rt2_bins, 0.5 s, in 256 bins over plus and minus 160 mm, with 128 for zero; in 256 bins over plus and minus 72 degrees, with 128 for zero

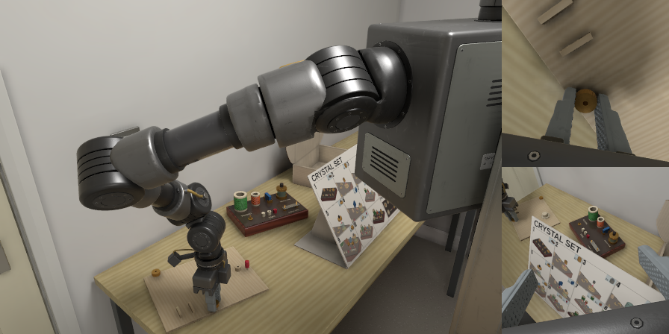R 493 -161 401, 25 80 -54, 97 -21 14, 110. L 282 441 23, 0 0 -100, 85 -53 0, 22. Base. Camera -420 532 709, 87 -25 -42, -29 -96 -3

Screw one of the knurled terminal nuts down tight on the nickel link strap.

0 128 128 128 128 128 128 0 130 127 140 129 128 128 217 128 128 128
